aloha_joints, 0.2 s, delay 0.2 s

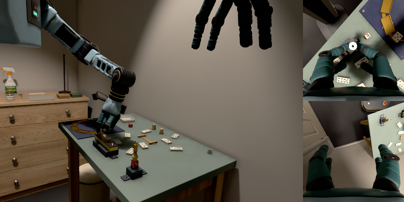R joints 102 70 -89 99 -84 102 120, 462 -359 381, 0 0 -100, 0 100 0, 112, tips 19 -66 131, 19 66 131, -19 66 131, -19 -66 131. L joints 51 32 -88 98 -114 90 129, 327 117 60, -28 13 -95, 49 87 -2, 13, tips 19 13 131, 19 -16 131, -19 -23 109, -19 23 109. Torso joints 821. Base. Camera 212 -667 343, 35 91 -20, 94 -35 6
[0.890, 0.551, -1.531, 1.710, -1.983, 1.574, 2.257, 0.12, 0.019, 0.013, 0.131, 0.019, -0.016, 0.131, -0.019, -0.023, 0.109, -0.019, 0.023, 0.109, 1.786, 1.216, -1.546, 1.731, -1.460, 1.782, 2.099, 1.00, 0.019, -0.066, 0.131, 0.019, 0.066, 0.131, -0.019, 0.066, 0.131, -0.019, -0.066, 0.131, 0.821, 0.000, 0.000, 0.000]

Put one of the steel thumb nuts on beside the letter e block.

[0.894, 0.514, -1.546, 1.664, -1.975, 1.602, 2.229, 0.00, 0.019, 0.009, 0.129, 0.019, -0.009, 0.129, -0.019, -0.023, 0.109, -0.019, 0.024, 0.108, 1.786, 1.217, -1.546, 1.732, -1.459, 1.782, 2.099, 1.00, 0.019, -0.066, 0.131, 0.019, 0.066, 0.131, -0.019, 0.066, 0.131, -0.019, -0.066, 0.131, 0.821, 0.000, 0.000, 0.000]
